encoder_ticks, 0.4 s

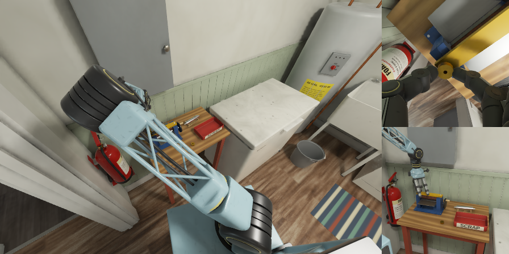R joints -53 50 -43 98 42 51 105, 700 276 160, 0 0 -100, -41 -91 0, 22, tips 0 -24 175, 30 109 170, 0 21 178, -30 109 170. Torso joints 567. Camera 15 184 916, 64 -18 -75, -27 -96 0
1448,2611,1561,3158,2530,2624,3248,22,0,-24,175,30,109,170,0,21,178,-30,109,170,567

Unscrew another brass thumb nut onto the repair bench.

1515,2572,1665,3157,2429,2581,2820,7,0,-13,172,30,99,175,0,3,171,-30,108,170,567
